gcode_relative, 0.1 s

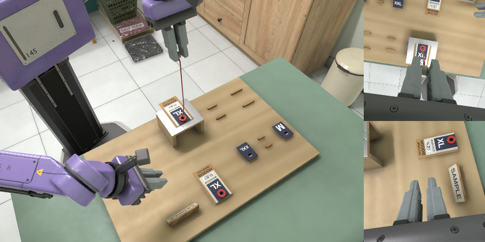R 671 -110 974, 22 61 -76, 94 -34 0, 13. L 583 92 1175, 23 -8 -97, -36 -93 0, 15. Camera 906 -266 1568, -40 44 -80, 78 63 -5

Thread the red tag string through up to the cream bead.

T2 G91 G1 X0.0 Y0.0 Z-1.0 A0.0 B0.0 C0.0 S8.1
